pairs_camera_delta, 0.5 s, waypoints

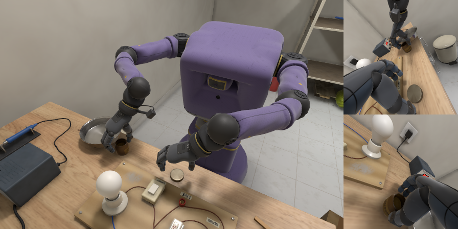R -176 98 651, -3 78 63, -79 37 -49, 50, tips 17 10 106, 26 75 106, 7 75 106. L 15 152 563, -3 77 63, 100 6 -3, 68, tips 17 2 105, 26 -82 107, 7 -82 107. Camera 1329, 3 -78 -62

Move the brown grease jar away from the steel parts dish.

R: position x=-1 y=+8 z=+6 grip=+4 thumb thumb_x=+0 thumb_y=-1 thumb_z=+0 index index_x=+0 index_y=-4 index_z=+0 middle middle_x=+0 middle_y=-4 middle_z=+0 | L: position x=+0 y=+0 z=+0 grip=+2 thumb thumb_x=+0 thumb_y=+2 thumb_z=+0 index index_x=+0 index_y=-2 index_z=+0 middle middle_x=+0 middle_y=-2 middle_z=+0
